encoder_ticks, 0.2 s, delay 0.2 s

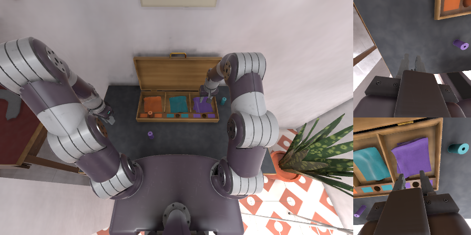R joints -1 35 24 83 1 31 -2, 526 -177 905, 12 1 -99, 3 -100 -1, 41. L joints 30 29 0 125 0 27 -50, 351 355 952, -1 0 -100, -35 -94 0, 19. Torso joints 718. Base. Head 0 60. Camera 9 1 1577, 50 0 -87, 0 -100 0
2036,2452,2318,2996,2063,2397,2025,41,2386,2373,2050,3466,2045,2354,1482,19,718,0,0,2048,2047,2730

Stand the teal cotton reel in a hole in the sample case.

2174,2552,2274,2884,2047,2478,2041,41,2385,2373,2050,3466,2044,2354,1484,19,718,0,0,2048,2047,2728
